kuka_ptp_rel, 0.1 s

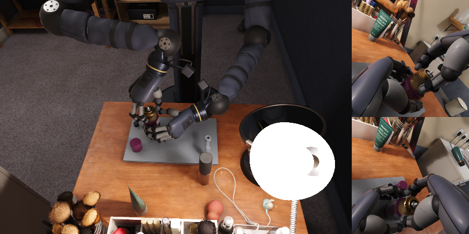R joints 72 34 -92 108 42 -105 125, 514 -178 111, 0 0 -100, 61 -79 0, 44, tips 12 16 124, 25 71 125, 8 78 125, -10 43 56, -22 41 51. L joints 31 2 -48 60 108 -37 -8, 511 -179 71, -40 -89 -23, -91 41 0, 57, tips 15 -9 125, 21 -81 126, 4 -81 126, -12 -82 121, -28 -80 110. Torso joints 699. Camera 991 -106 674, -63 1 -78, 8 100 -5

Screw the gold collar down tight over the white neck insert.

R: GRIP(49.6)
R: SET_thumb({thumb_x 0.8, thumb_y 2.9, thumb_z 0.0})
R: SET_middle({middle_x -0.2, middle_y -1.7, middle_z 0.0})
R: SET_ring({ring_x 0.0, ring_y -0.3, ring_z -1.6})
L: GRIP(59.2)
